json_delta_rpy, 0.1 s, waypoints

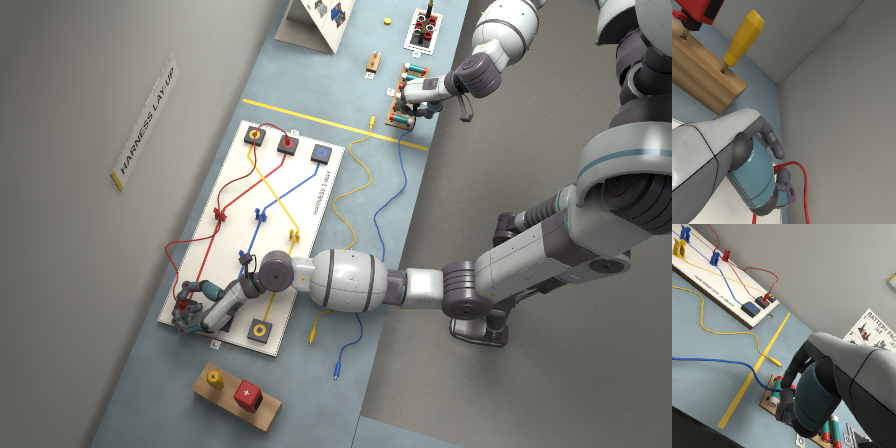R 457 -161 74, 6 -10 -99, 100 1 6, 0, tips 23 45 133, 28 64 136, 9 54 87. L 875 523 68, 97 5 -26, 9 -98 16, 8, tips 24 -38 134, 27 -78 135, 9 -55 93. Base. Camera 453 852 1495, 8 -41 -91, -96 -27 4

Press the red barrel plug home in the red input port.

{"right": {"position": {"x": -0.1, "y": -0.1, "z": 0.7}, "rotation": {"roll": -0.2, "pitch": -0.1, "yaw": 0.3}, "thumb": {"thumb_x": 1.5, "thumb_y": 3.5, "thumb_z": -1.2}, "index": {"index_x": 0.9, "index_y": -5.0, "index_z": -3.1}, "middle": {"middle_x": 0.0, "middle_y": 0.0, "middle_z": 0.6}}, "left": {"position": {"x": -0.7, "y": -0.9, "z": -0.3}, "rotation": {"roll": 0.2, "pitch": 0.4, "yaw": -0.1}, "grip": 0.03, "thumb": {"thumb_x": 0.0, "thumb_y": -2.7, "thumb_z": -1.0}, "index": {"index_x": 0.2, "index_y": 6.1, "index_z": 0.0}, "middle": {"middle_x": 0.0, "middle_y": -0.3, "middle_z": 0.0}}, "base": {"forward": -0.2, "left": -0.1, "turn_left": 0.0}}
